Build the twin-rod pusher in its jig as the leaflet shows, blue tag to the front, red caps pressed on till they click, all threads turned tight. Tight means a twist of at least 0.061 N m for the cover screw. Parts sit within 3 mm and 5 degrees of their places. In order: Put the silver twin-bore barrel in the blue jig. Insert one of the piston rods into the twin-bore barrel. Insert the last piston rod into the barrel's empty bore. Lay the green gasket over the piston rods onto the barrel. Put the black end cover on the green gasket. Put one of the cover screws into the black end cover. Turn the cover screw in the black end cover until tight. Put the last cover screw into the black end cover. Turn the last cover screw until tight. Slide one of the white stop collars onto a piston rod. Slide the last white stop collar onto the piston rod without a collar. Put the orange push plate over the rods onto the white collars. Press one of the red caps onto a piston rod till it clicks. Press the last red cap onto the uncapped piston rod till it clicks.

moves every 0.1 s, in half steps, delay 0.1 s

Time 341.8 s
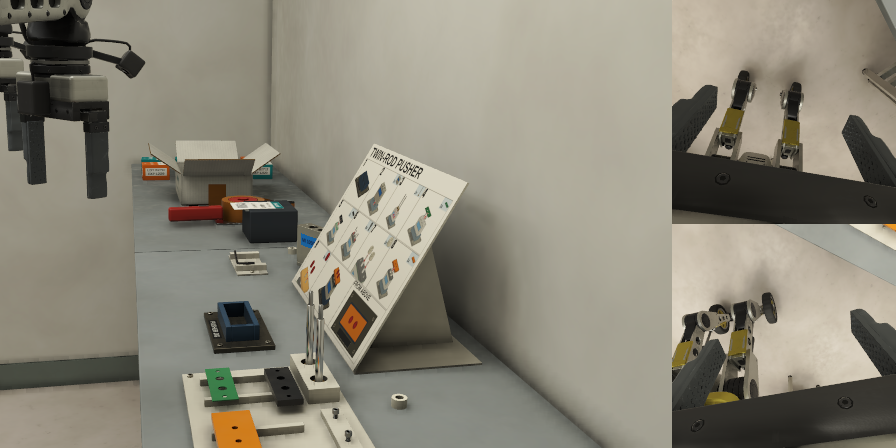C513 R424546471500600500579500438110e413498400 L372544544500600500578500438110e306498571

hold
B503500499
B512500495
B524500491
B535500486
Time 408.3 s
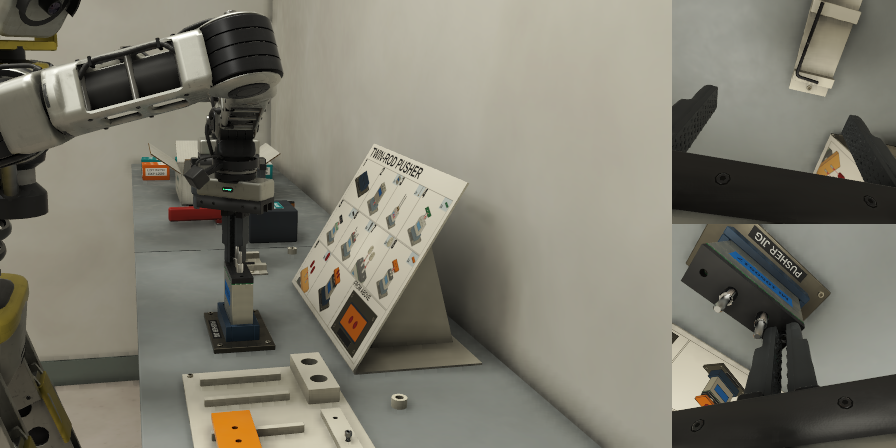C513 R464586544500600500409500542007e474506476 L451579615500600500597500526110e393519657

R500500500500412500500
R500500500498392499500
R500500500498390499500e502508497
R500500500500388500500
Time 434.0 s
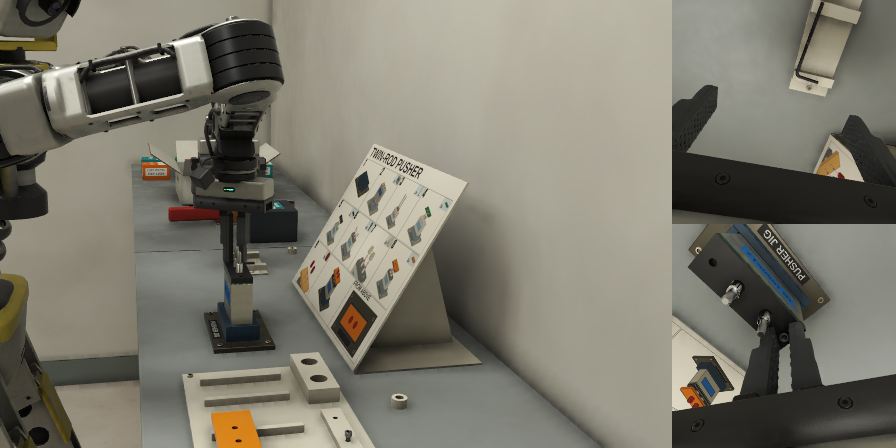C513 R463586544500600500401500513013e474508476 L451579615500600500597500526110e393519657

R500500500500390500500e502508497
R500500500500390500500
R500500500500390500500
R500500500500404500487
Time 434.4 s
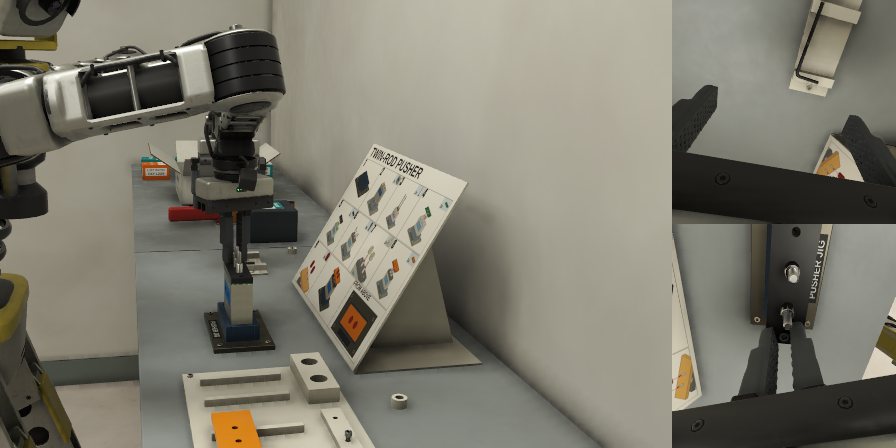C513 R463586544500600500423500437013e475510475 L451579615500600500597500526110e393519657

R501500498500480500500
R500500500500562500500e498490503
R500500500500602500500
R500500500500610500500
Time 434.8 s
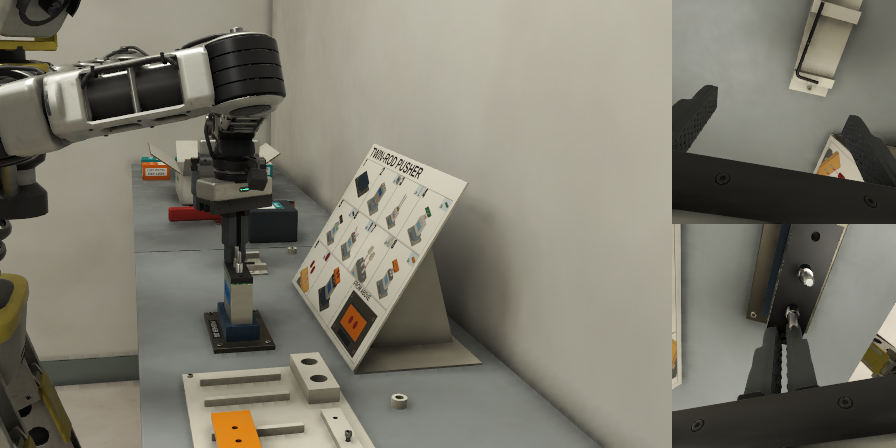C513 R463586544500600500421500439007e475511475 L451579615500600500597500526110e393519657

R500500500500612500500
R500500500500612500500e496484505
R500500500500610500500
R500500500500596500510
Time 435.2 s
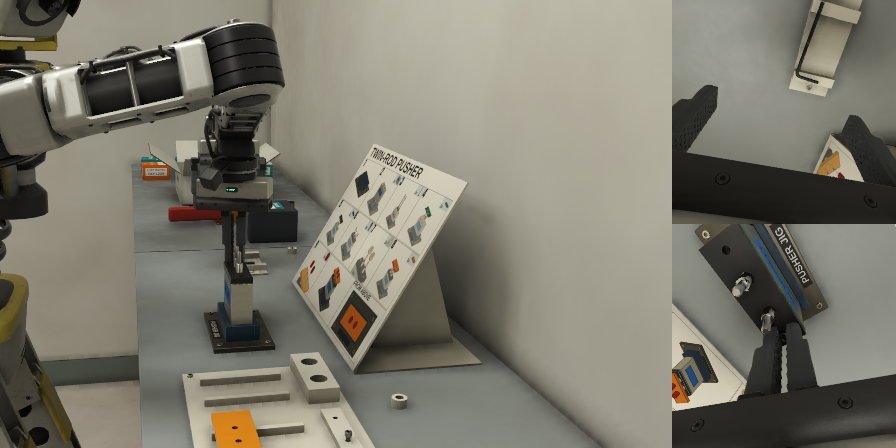C513 R463586544500600500401500516007e474509476 L451579615500600500597500526110e393519657

R500500500500520500506
R500500500500438500500
R500500500500396500500e502508494
R500500500500390500500
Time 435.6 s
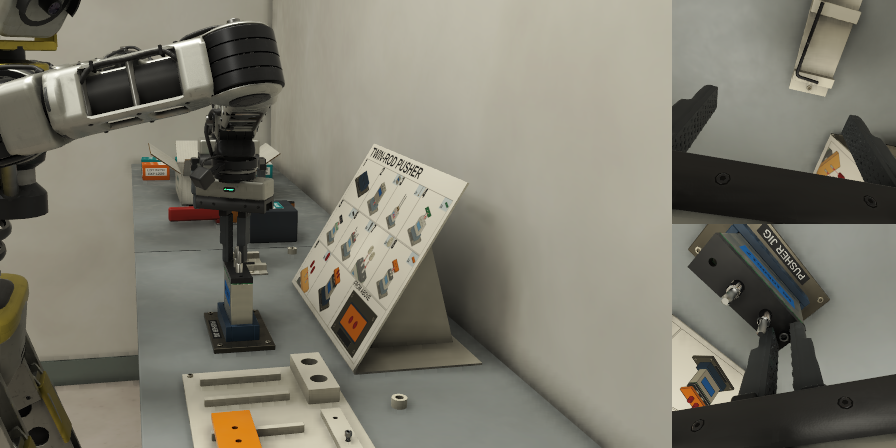C513 R463586544500600500401500513013e474508476 L451579615500600500597500526110e393519657

R500500500500390500500
R500500500500388500500
R500500500500388500500e502510497
R500500500498404499487
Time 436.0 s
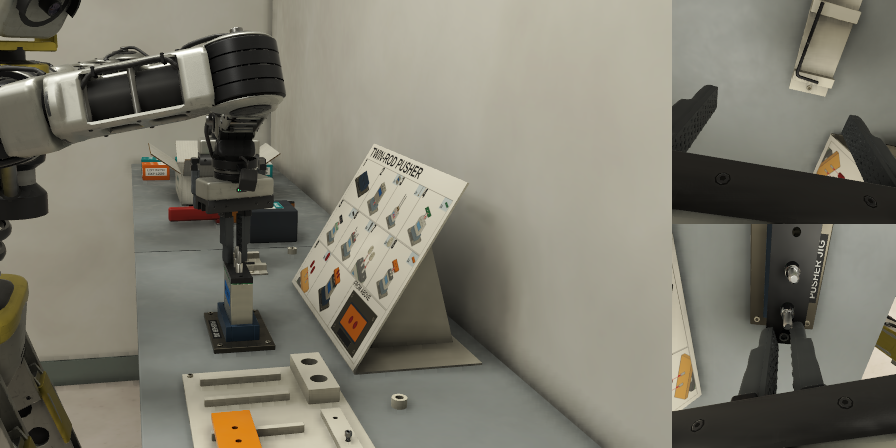C513 R463586544500600500423500436013e475511475 L451579615500600500597500526110e393519657

R500500500498480499500
R500500500500562500500
R500500500502604501500e497488500
R500500500502612501500
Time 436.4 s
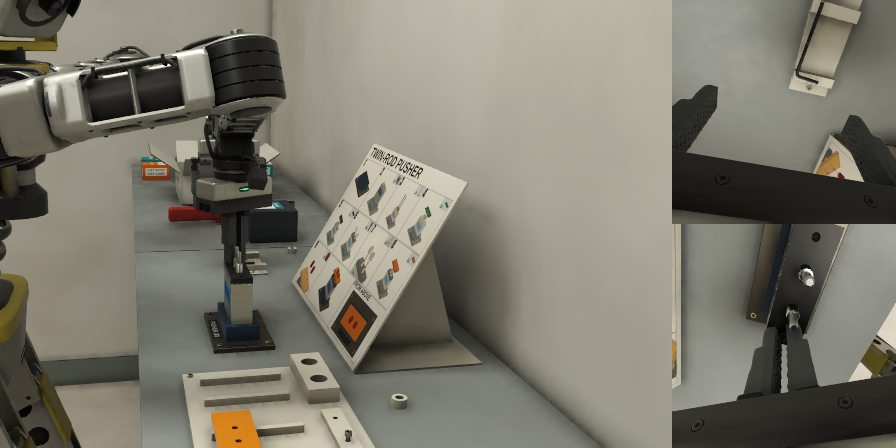C513 R463586544500600500421500439007e475511475 L451579615500600500597500526110e393519657

R500500500500610500500
R500500500500610500500e496484505
R500500500500612500500
R500500500500596500510
